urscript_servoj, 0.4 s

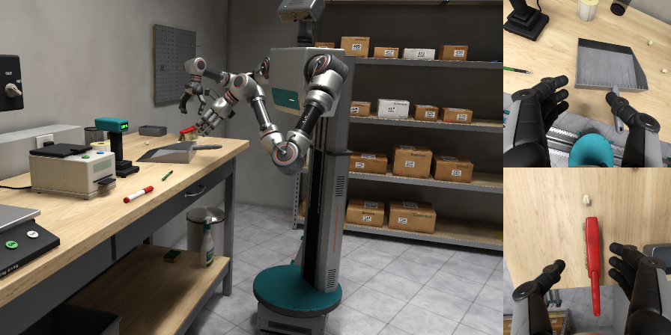R joints -3 73 15 110 -96 96 -127, 424 -468 1052, 15 15 -98, 81 -59 3, 68, tips 0 -44 145, 23 42 147, 0 42 147, -23 42 147. L joints 30 17 -52 140 15 -102 138, 499 44 1052, 59 -36 -72, -39 -91 14, 57, tips 0 38 144, 23 -37 147, 0 -37 147, -23 -37 147. Torso joints 767. Base. Camera 925 1672 1306, -36 -90 -24, -93 36 4
servoj([-0.0533, 1.2818, 0.2693, 1.9241, -1.6763, 1.6801, -2.2216]) # right
rq_move(117) # right
set_thumb([0.000, -0.044, 0.145]) # right
set_index([0.023, 0.042, 0.147]) # right
set_middle([0.000, 0.042, 0.147]) # right
set_ring([-0.023, 0.042, 0.147]) # right
servoj([0.5176, 0.3005, -0.9130, 2.4359, 0.2644, -1.7777, 2.4106]) # left
rq_move(139) # left
set_thumb([0.000, 0.038, 0.144]) # left
set_index([0.023, -0.037, 0.147]) # left
set_middle([0.000, -0.037, 0.147]) # left
set_ring([-0.023, -0.037, 0.147]) # left
set_torso([0.767])
set_base([0.000, 0.000, 0.0000])

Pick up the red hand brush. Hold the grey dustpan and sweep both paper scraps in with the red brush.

servoj([-0.0132, 1.3581, 0.1132, 1.8492, -1.7266, 1.6847, -2.2642]) # right
rq_move(116) # right
set_index([0.023, 0.043, 0.147]) # right
set_middle([0.000, 0.043, 0.147]) # right
set_ring([-0.023, 0.043, 0.147]) # right
servoj([0.4970, 0.1369, -1.1101, 2.3384, 0.1107, -1.8658, 2.5104]) # left
rq_move(138) # left
set_thumb([0.000, 0.039, 0.144]) # left
set_base([0.000, 0.000, 0.0002])
